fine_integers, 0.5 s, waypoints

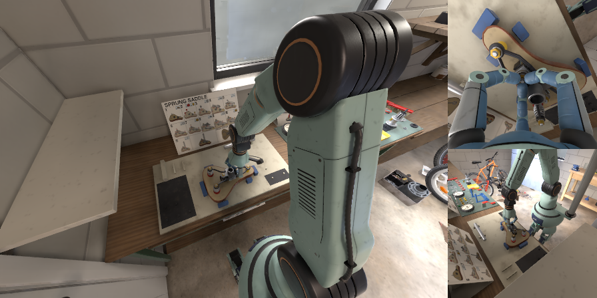R 367 -15 93, -1 -1 -100, -31 95 0, 9, tips 0 -12 132, 11 6 133, -10 6 133. Base. Head -22 51. Camera 43 182 709, 59 -23 -77, -37 -93 0
36686,-1474,9266,4844,-30954,73,872,0,-1234,13213,1096,646,13250,-1038,605,13251,0,0,0,-3761,8860

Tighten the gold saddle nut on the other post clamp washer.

36743,-1407,9234,4849,-30951,72,0,0,-658,12929,255,145,12715,-269,172,12704,24,53,3,-3747,8864
